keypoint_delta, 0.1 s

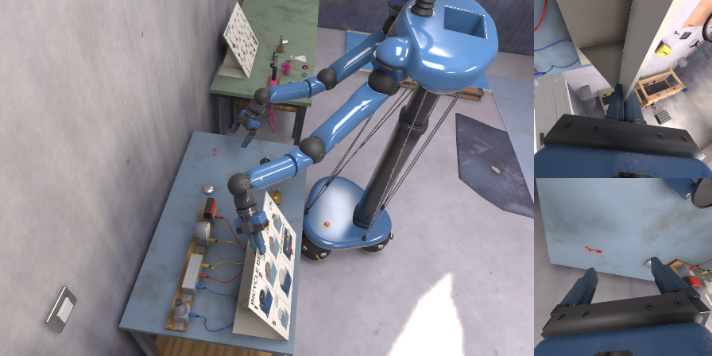R -44 1135 1169, -43 87 -26, 53 0 -85, 94. L 54 1021 542, 33 71 -62, 86 -49 -10, 7. Base. Camera 1281, 6 77 64, 100 -7 0

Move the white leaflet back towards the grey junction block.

R500500500 L499507500495503502507497501 B500500500
